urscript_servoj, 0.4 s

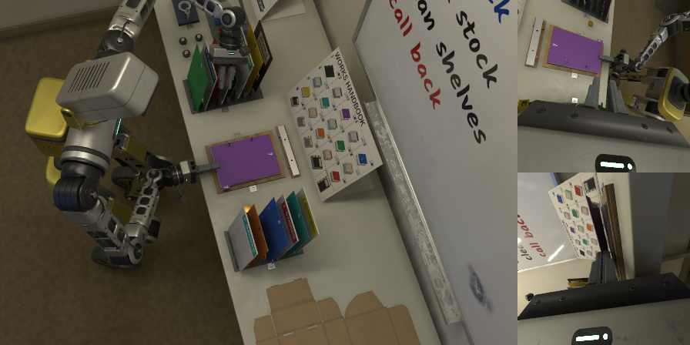R joints 22 18 -94 91 -74 -63 18, 369 59 29, 91 41 -4, -4 -2 -100, 0. L joints 68 82 -64 114 126 -72 -39, 366 244 265, 1 -68 -73, -91 -32 28, 15. Torso joints 397. Base. Camera 501 -643 1916, 1 35 -94, 99 15 6
servoj([0.3844, 0.3167, -1.6322, 1.5870, -1.2961, -1.0961, 0.3165]) # right
rq_move(254) # right
servoj([1.1807, 1.4390, -1.1254, 1.9847, 2.2009, -1.2628, -0.6770]) # left
rq_move(220) # left
set_torso([0.397])
set_base([0.000, 0.000, 0.0000])

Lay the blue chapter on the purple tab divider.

servoj([0.3845, 0.3175, -1.6314, 1.5894, -1.2945, -1.0963, 0.3137]) # right
servoj([1.1231, 1.7785, -1.1908, 1.9668, 2.4165, -1.2515, -1.0614]) # left
set_base([0.000, 0.000, 0.0001])
